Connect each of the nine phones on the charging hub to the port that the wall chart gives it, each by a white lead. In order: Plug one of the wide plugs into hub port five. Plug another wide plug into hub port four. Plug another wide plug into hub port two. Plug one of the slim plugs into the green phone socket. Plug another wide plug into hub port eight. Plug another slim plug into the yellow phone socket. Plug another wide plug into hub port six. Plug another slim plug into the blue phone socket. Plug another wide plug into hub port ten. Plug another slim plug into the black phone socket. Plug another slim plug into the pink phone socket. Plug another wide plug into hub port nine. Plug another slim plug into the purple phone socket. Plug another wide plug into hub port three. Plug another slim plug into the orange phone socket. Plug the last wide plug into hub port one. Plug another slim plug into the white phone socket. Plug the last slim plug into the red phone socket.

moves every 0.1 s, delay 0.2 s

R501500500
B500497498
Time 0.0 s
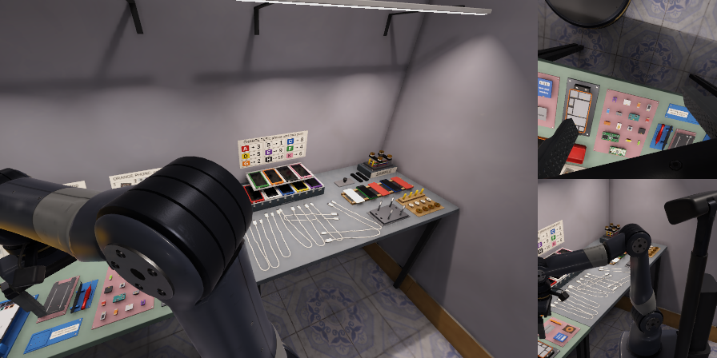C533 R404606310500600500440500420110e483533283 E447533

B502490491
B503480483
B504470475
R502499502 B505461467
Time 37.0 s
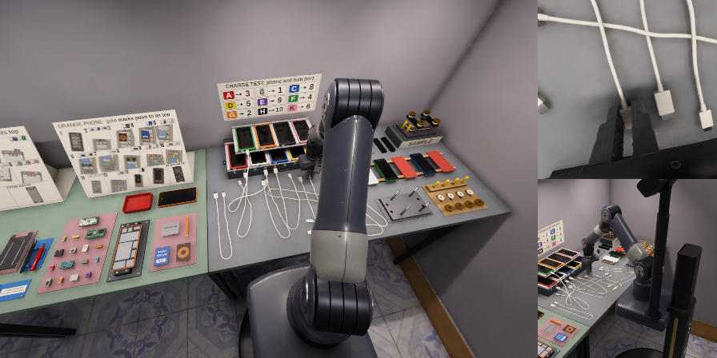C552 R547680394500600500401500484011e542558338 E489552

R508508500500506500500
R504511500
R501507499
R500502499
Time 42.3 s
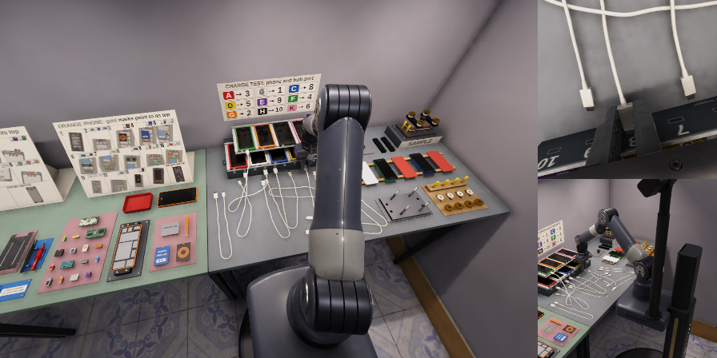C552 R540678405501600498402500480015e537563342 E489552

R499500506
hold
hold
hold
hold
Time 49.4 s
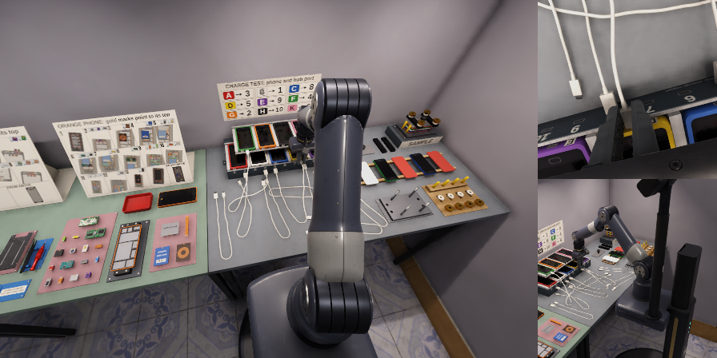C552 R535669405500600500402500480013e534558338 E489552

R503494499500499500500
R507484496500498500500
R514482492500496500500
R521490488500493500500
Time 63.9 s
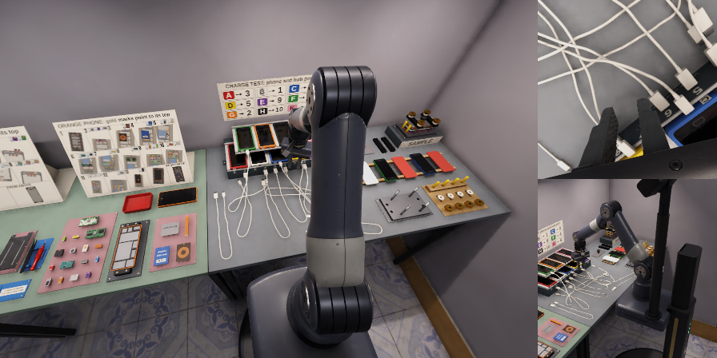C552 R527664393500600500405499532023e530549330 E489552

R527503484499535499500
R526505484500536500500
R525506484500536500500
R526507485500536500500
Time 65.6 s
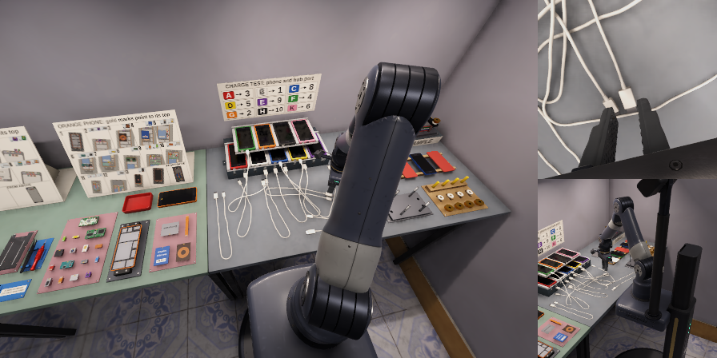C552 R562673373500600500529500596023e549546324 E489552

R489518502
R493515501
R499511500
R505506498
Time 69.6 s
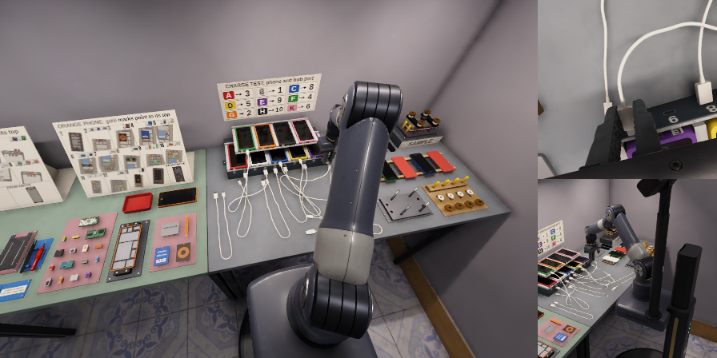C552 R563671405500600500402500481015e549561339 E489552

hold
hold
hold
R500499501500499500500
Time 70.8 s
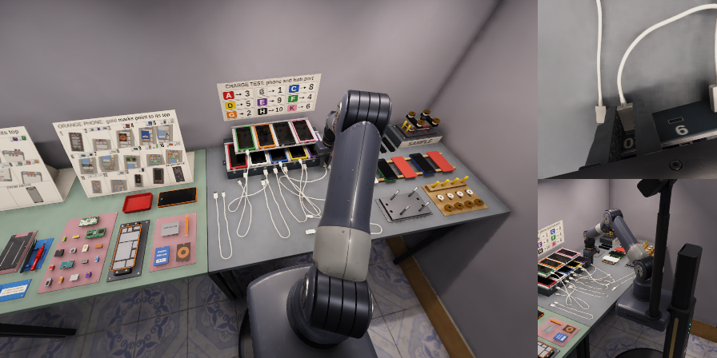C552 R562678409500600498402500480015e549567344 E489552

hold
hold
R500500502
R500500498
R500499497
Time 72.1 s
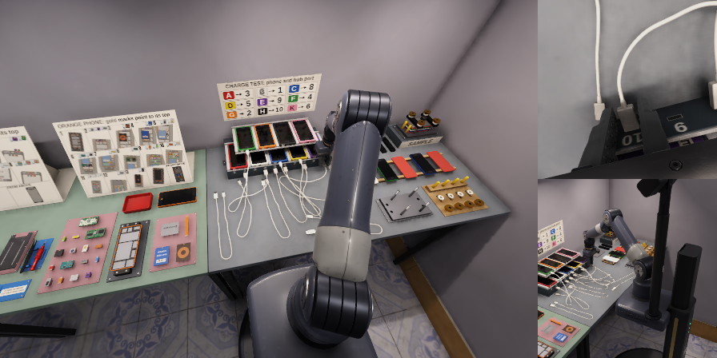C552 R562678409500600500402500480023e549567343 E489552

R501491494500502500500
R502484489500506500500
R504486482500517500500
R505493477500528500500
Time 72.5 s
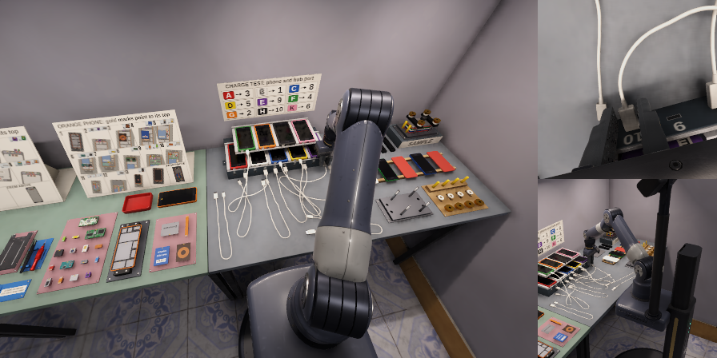C552 R562674406500600500401500484023e549563341 E489552

R506498474500533500500
R506499472500535500500
R506499472500536500500
R506499472500536500500
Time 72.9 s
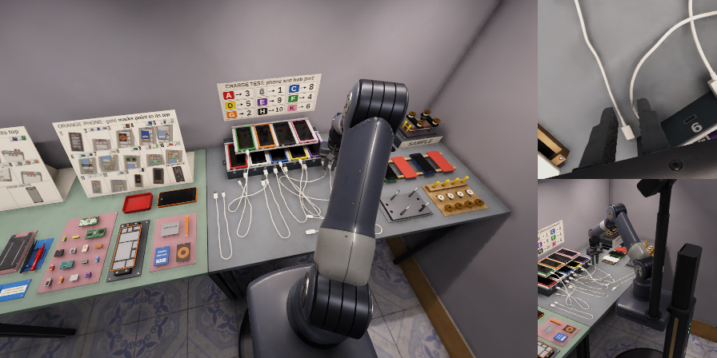C552 R565673396500600500405500531023e550556335 E489552

R506499472500535500500
R506499472499535500500
R506499472499535500500
R506500472500535500500
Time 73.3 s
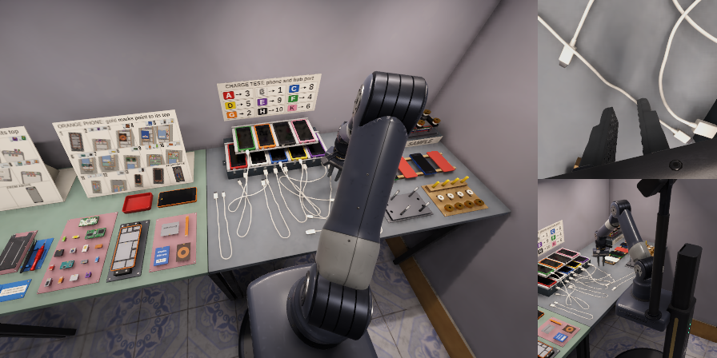C552 R568673384500600500435500576023e552551329 E489552

R506500473500535500500
R506499473500534500500
R506499474500528499500
R504500476499520500500
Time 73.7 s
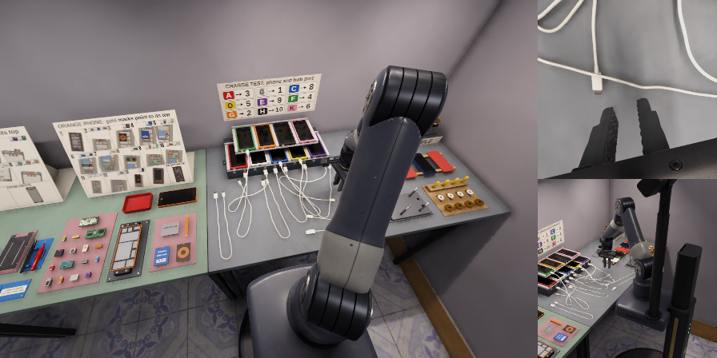C552 R570673374500600500476500597023e553547325 E489552

R502500486499510500500
R501499495
R500499500500500500500
hold
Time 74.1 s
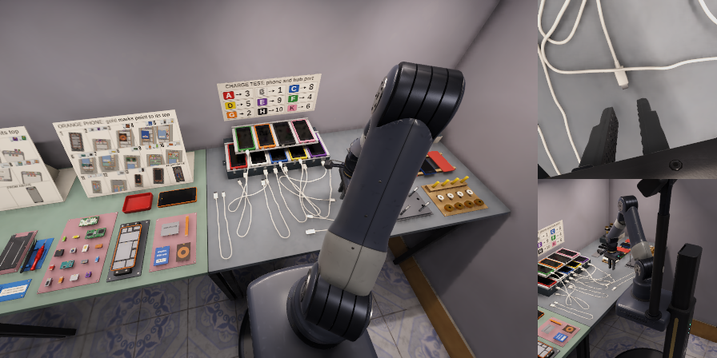C552 R572673366500600500501500600023e554544321 E489552

R498501500500500500495
R486508499500499500500
R474515499500498500500
R468518499
R469518499500499500500
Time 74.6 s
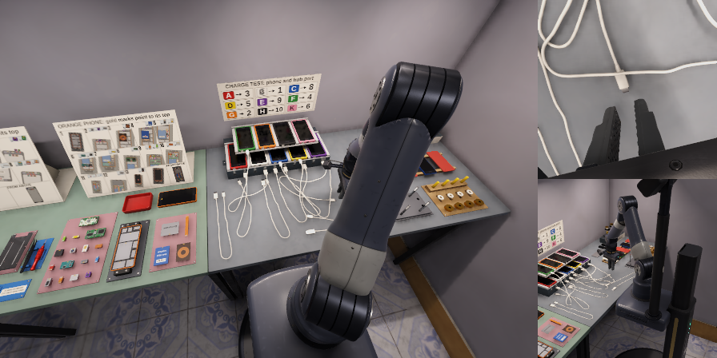C552 R567675366500600500500500600018e552546323 E489552

R481515499
R495511499
R506506500
R513502500
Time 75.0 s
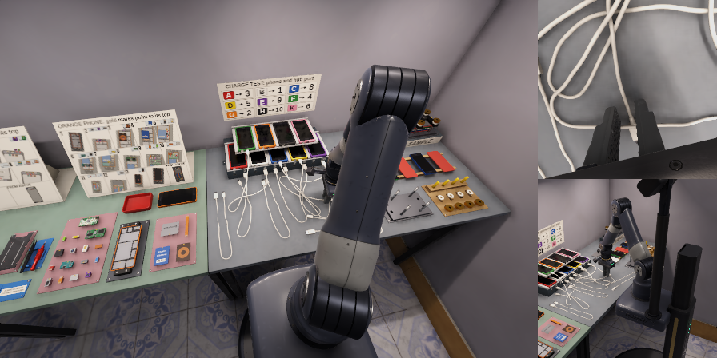C552 R557682366500600499499501600018e549549328 E489552

R515500499
R514499499
R509500500
hold
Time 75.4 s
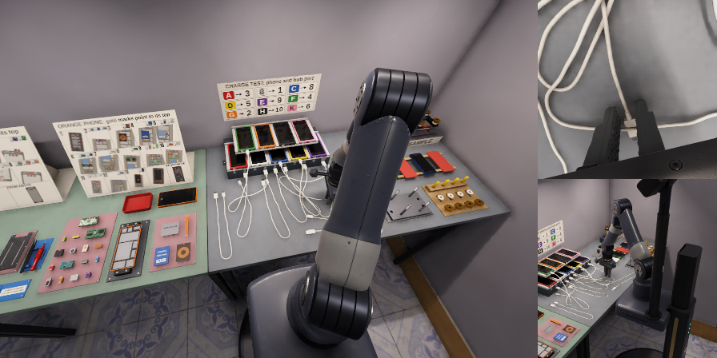C552 R562684366500600500499500600018e551550328 E489552

hold
hold
R500500499
hold
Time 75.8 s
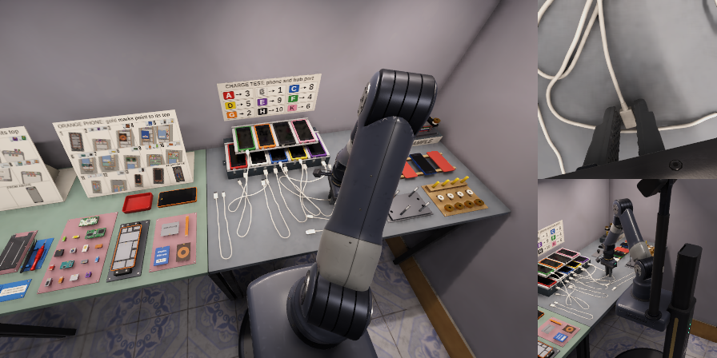C552 R564684366500600500499500600018e553550328 E489552

R500500499500500500482
hold
hold
hold
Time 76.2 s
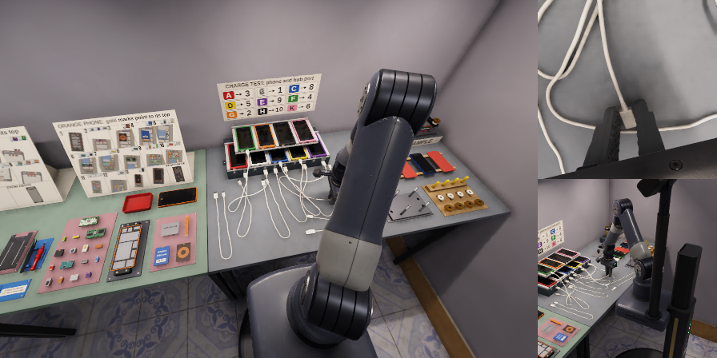C552 R564684366500600500499500600014e553550328 E489552

R497499499500497500500
R492498499500491500500
R489497501500482500500
R489497502500471500500
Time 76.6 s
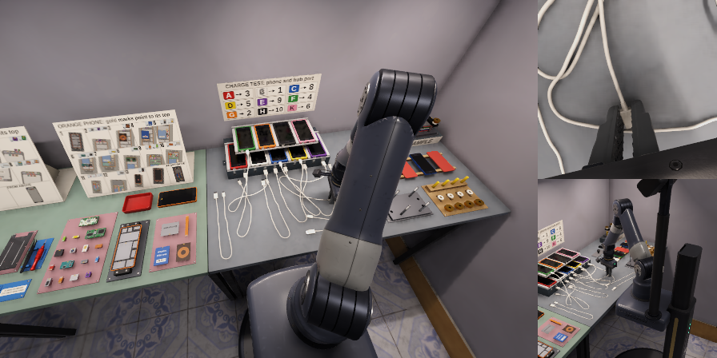C552 R563684366500600500497500600011e552550328 E489552

R490495505500463500500
R492493509500460501500
R495486509500469501500
R498475504501486500500
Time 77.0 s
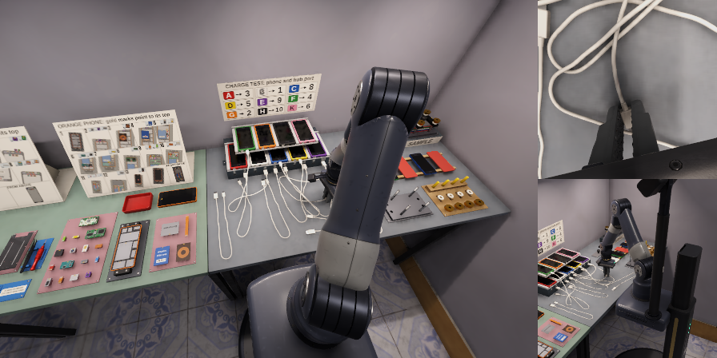C552 R559682367500600500457501590011e549549328 E489552

R499465500500496500500
R500459499
R499460501500495500500
R498466502500488500500
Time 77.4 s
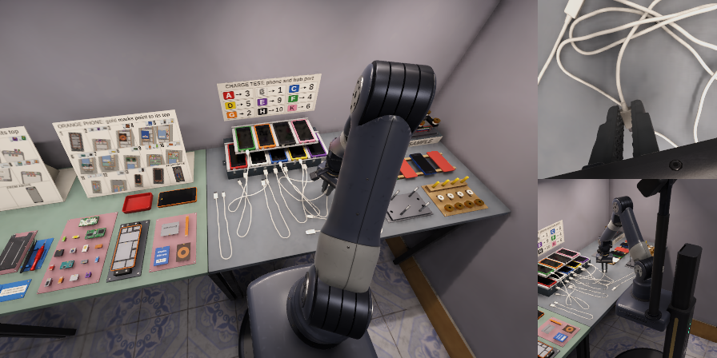C552 R557670370500600500433500574011e546541319 E489552

R493477507500484500500
R487488515500483501500
R480494523500480501500
R475498529500477500500
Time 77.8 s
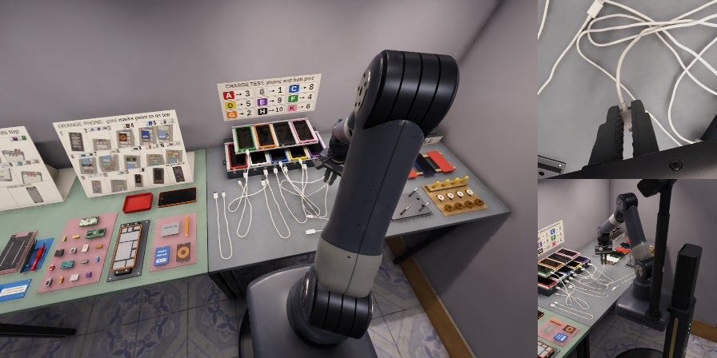C552 R556658371500600500422500563011e543538314 E489552

R472500532500474500500
R471500534500473500500
R470499535500472501500
R470499534501472501500
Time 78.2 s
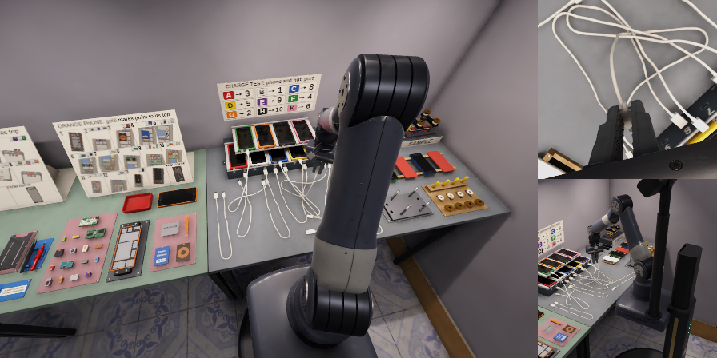C552 R545656383500600500405500533011e539541320 E489552

R471500533501476500500
R471500533501480500500
R475500528500487501500
R482499521500494501500
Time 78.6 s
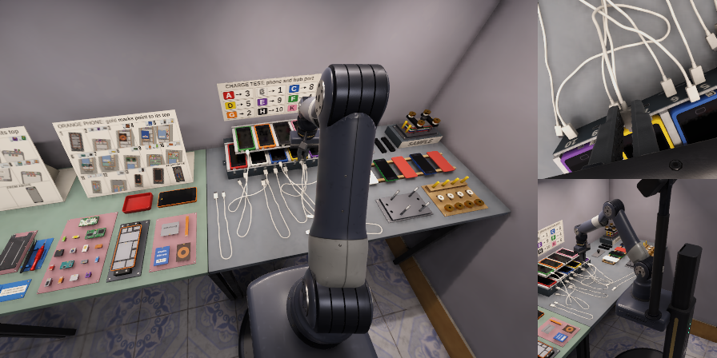C552 R532656399500600500400500492011e533548329 E489552

R488500515501499500500
R490502511
R493502507
R497501503
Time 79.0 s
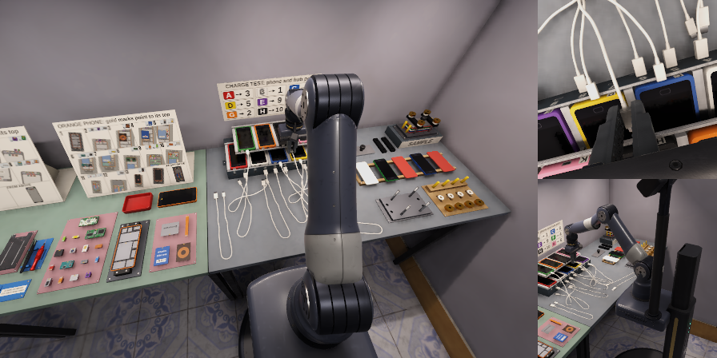C552 R523657409500600500402500480011e529555336 E489552

R500499500
hold
hold
hold
hold
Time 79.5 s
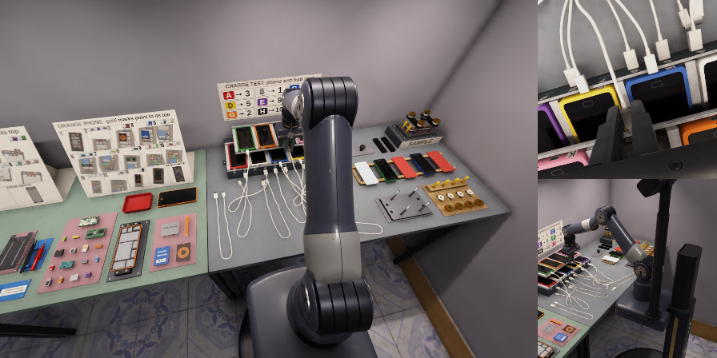C552 R521657411500600500402500480011e528557337 E489552

R501499499
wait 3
R503500502
R504500505
R503500505
R500499504
R499499505
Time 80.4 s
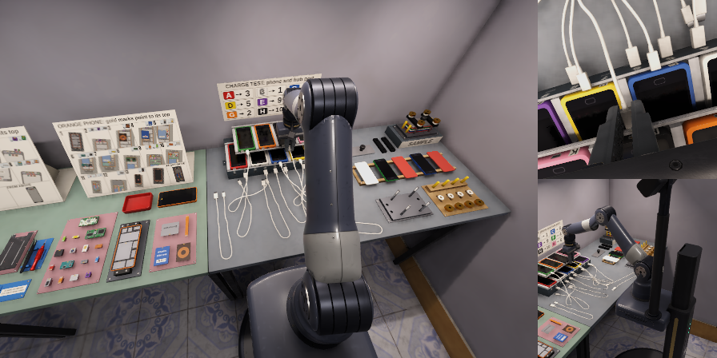C552 R522658412500600500402500480011e528558338 E489552

R499499507
R499501508
R499500509
R499500509
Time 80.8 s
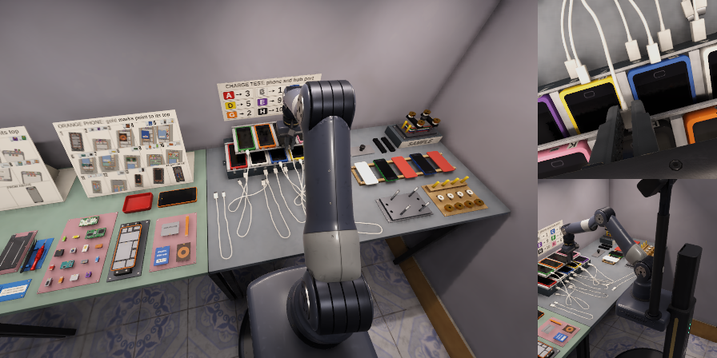C552 R522657415500600499402500480011e528560341 E489552

hold
hold
R500500502
R501500498
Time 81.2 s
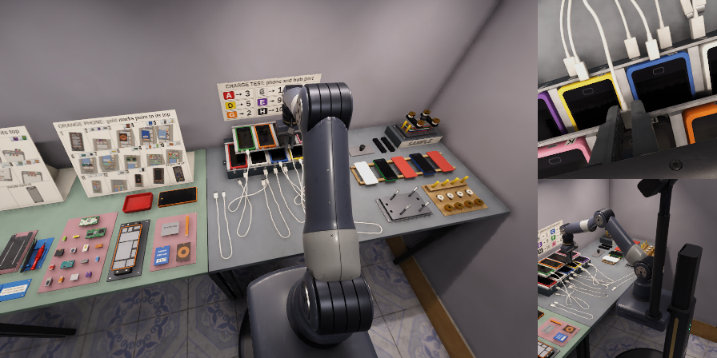C552 R521657416500600498402500480011e528561341 E489552

R501500497
hold
hold
R501500498499500500510
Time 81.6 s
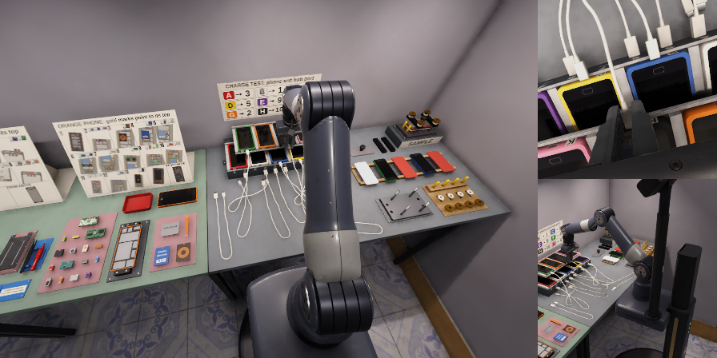C552 R522657415500600501402500480011e528560339 E489552

R501500498499500500507
hold
hold
R501493499
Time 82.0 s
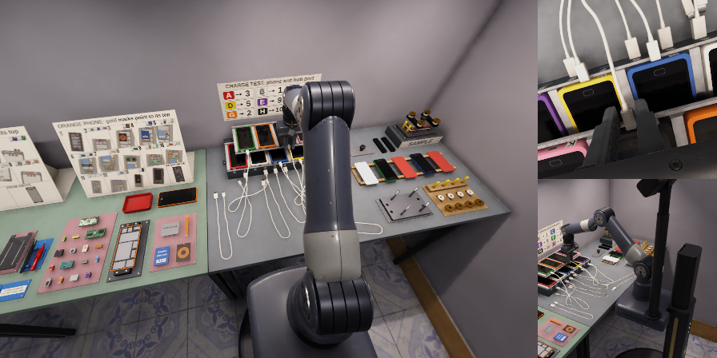C552 R522658415500600500402500480018e528560340 E489552

R503484499
R509481497501501500500
R517486494500504500500
R527496492500507500500
R535506490500509500500
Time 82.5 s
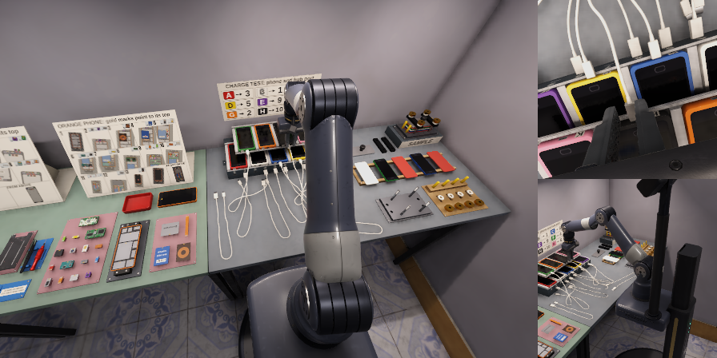C552 R524652414500600500402500482018e530556337 E489552

R540513488500511500500
R541519488500512500500
R541522488500512500500
R540523488500512500500
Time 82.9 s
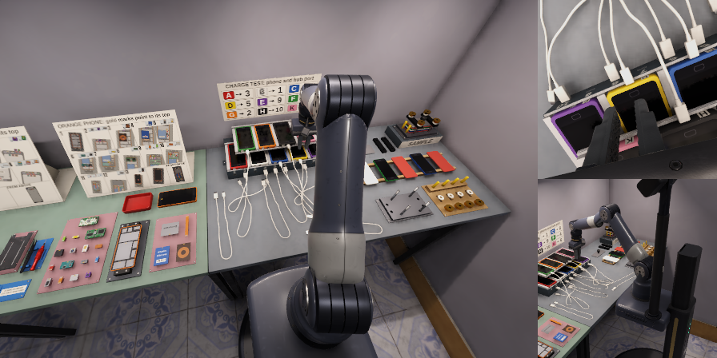C552 R538654411500600500400500494018e536555336 E489552

R541523488500513500500
R541524488500513499500
R536521490500510499500
R529517492500507500500
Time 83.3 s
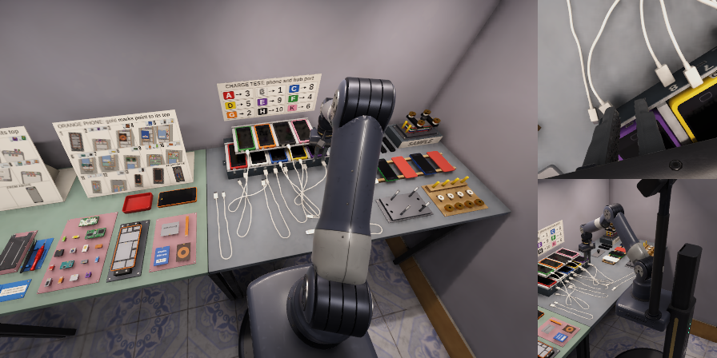C552 R556665406499600500401499513018e545558337 E489552

R519511494
R509504497
R501500498
hold
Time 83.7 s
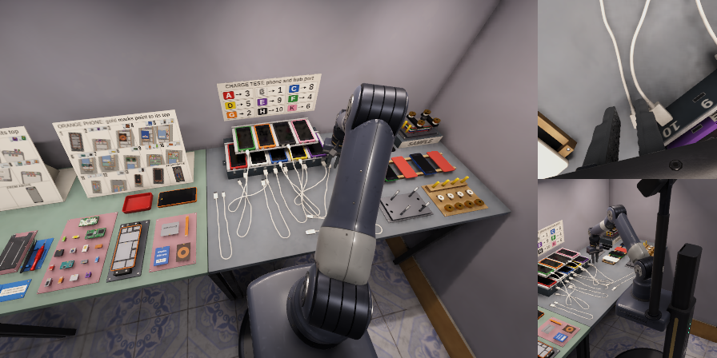C552 R569673403499600500403499525018e552561338 E489552

hold
hold
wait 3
R499512499500502500494
R498523499500503500500
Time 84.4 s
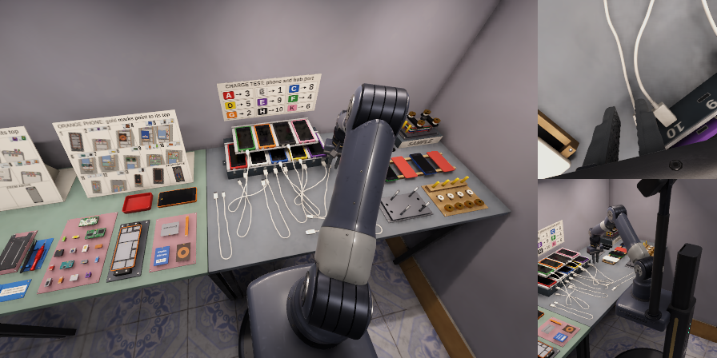C552 R569673402500600500403500524018e552561338 E489552

R497518500
R497507501
R498508500
R499512499
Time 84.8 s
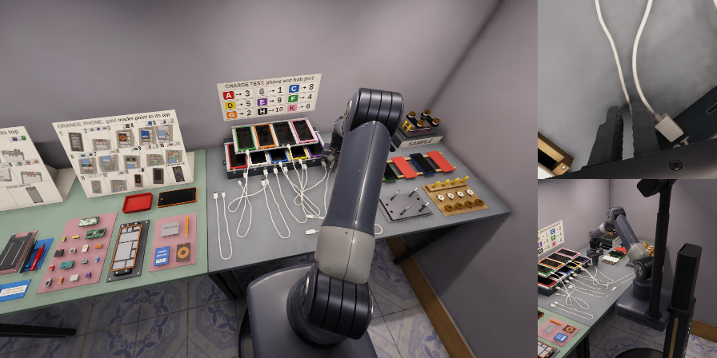C552 R568680402500600499404500527012e553565341 E489552

R499509499
hold
hold
R500500499
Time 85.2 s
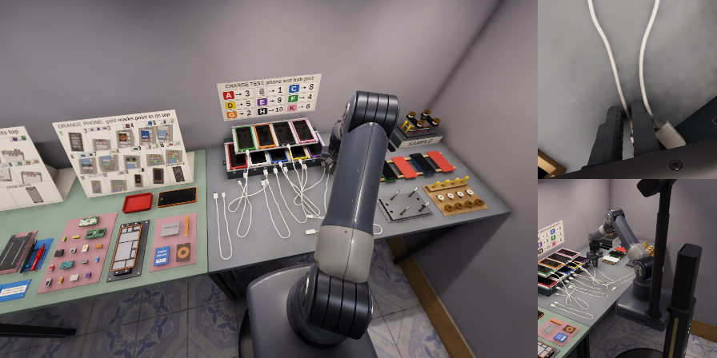C552 R568684403500600499404500527012e553567342 E489552

R500500499501500500488
hold
hold
hold
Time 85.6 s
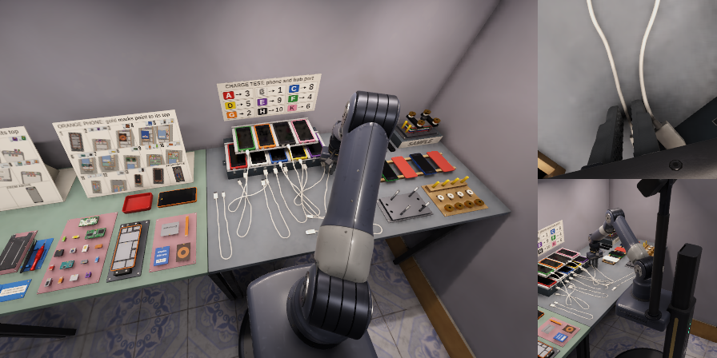C552 R568684403500600500404500527008e553567342 E489552

R501500498
R504499488
R509498476
R510498472
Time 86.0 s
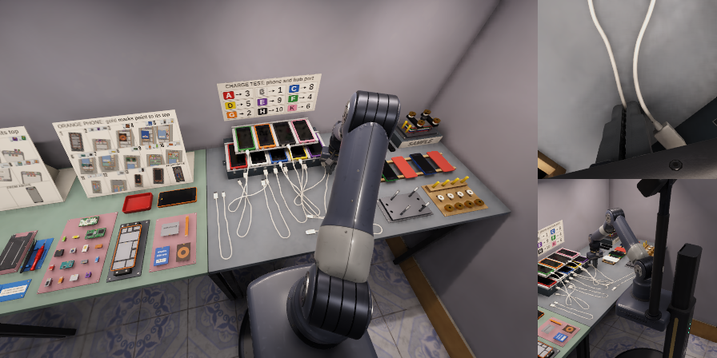C552 R568684401500600500404500527002e553566341 E489552

R509497475
R505498485
R502499494
hold
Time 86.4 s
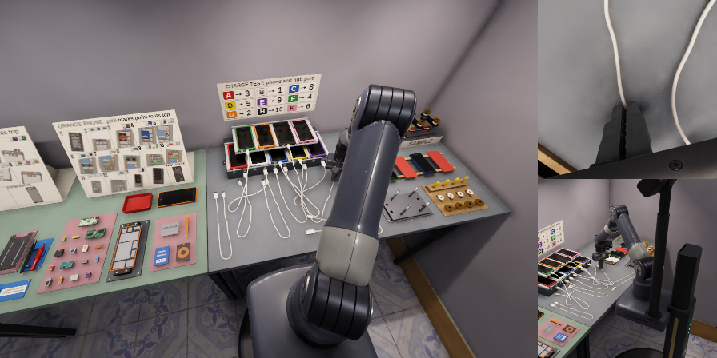C552 R572683391500600500404499527002e555561338 E489552

hold
R500499500500500500516
hold
hold
hold
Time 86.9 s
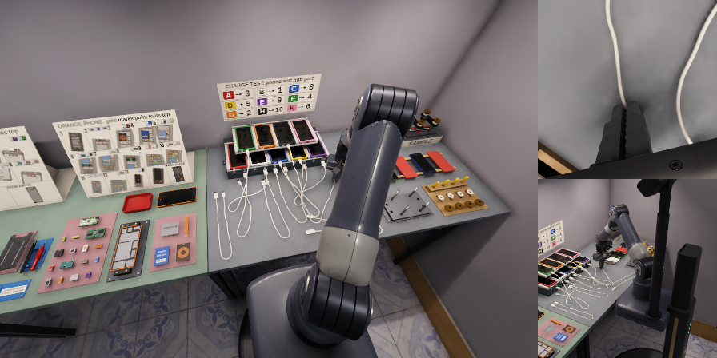C552 R572683391500600500404500527004e556561337 E489552

R500498499
R500494499
R500488501
R502483510500499500500
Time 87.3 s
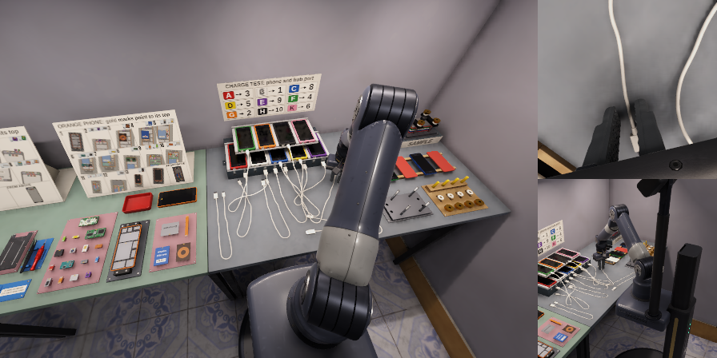C552 R572683391500600500404500527018e556560337 E489552

R504482520500498500500
R505483522500498500500
R504486518500498500500
R502491510
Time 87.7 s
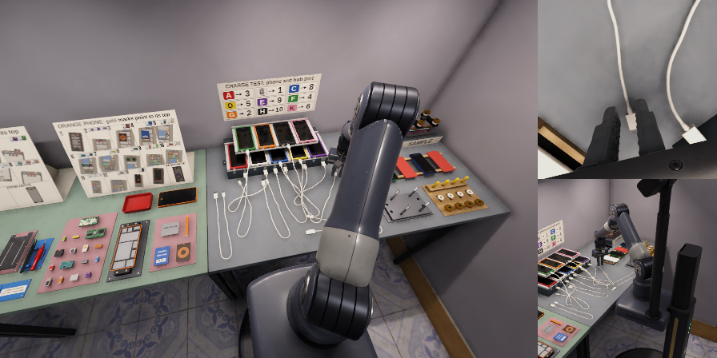C552 R573677396500600500403500526018e555560336 E489552

R500496503500499500500
hold
hold
R501516495500504500500
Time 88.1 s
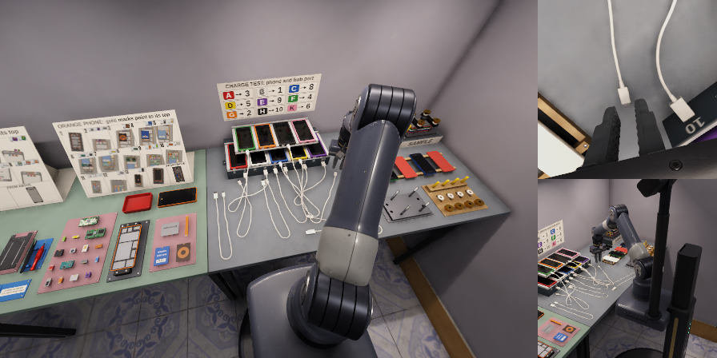C552 R574673401500600500403500523018e555561337 E489552

R501530492500507500500
R501528494500505500500
R500515498
R500506499
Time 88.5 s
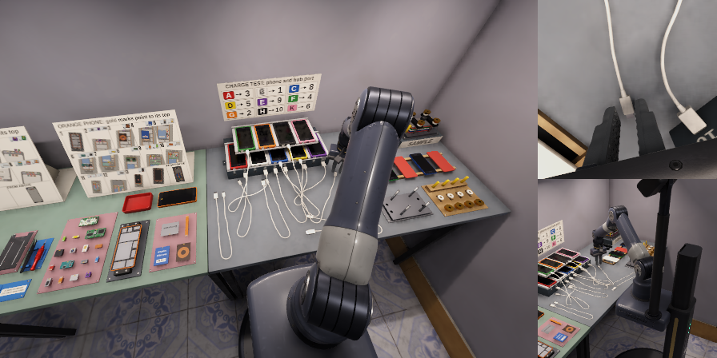C552 R574681399500600499404500529018e556565340 E489552

hold
hold
R500500499500500500482
hold
hold
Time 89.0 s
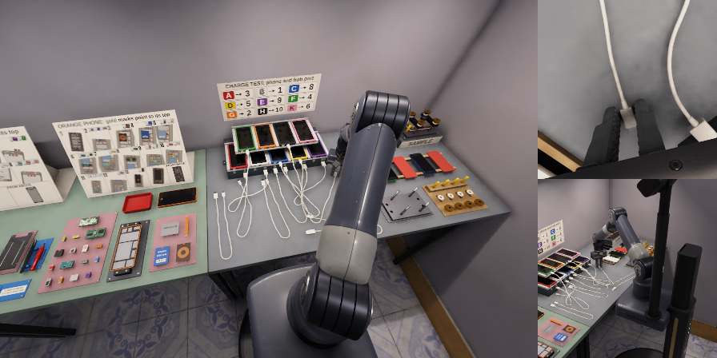C552 R574684399500600500405500530018e557566341 E489552

hold
R499497499
R499492499
R496484501500499500500
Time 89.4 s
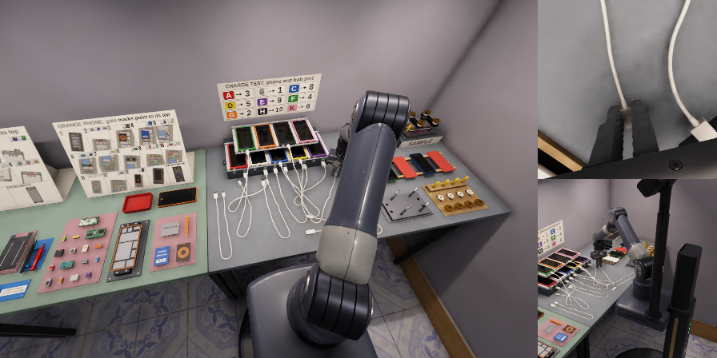C552 R574684399500600500405500530011e557566341 E489552

R488476505500496500500
R480470510500491500500
R475468513500485500500
R471469515500482500500
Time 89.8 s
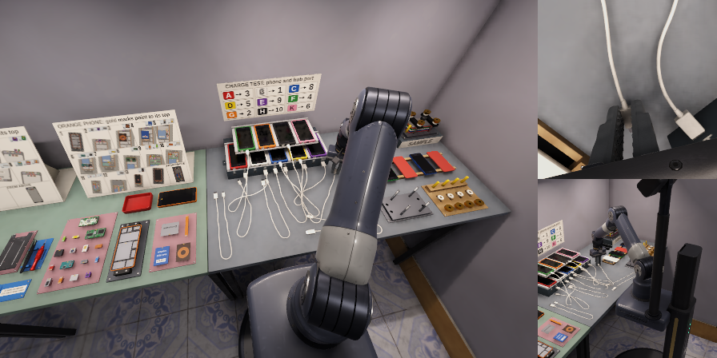C552 R571676401500600500403500525011e553561338 E489552

R468472517500481500500
R465478517500480500500
R463482519500480501500
R466486517500485501500
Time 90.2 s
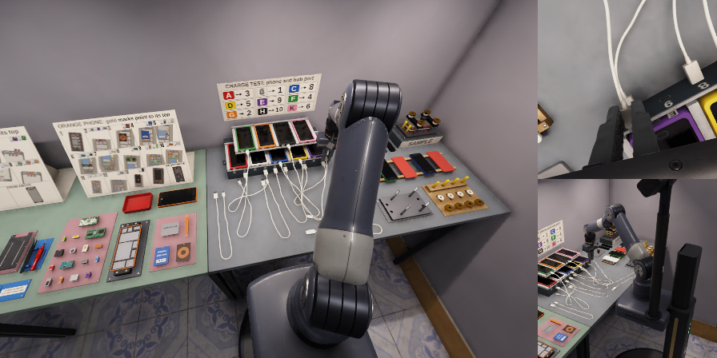C552 R559664407500600499400500502011e547559338 E489552

R472490514501493500500
R481493509501498500500
hold
hold
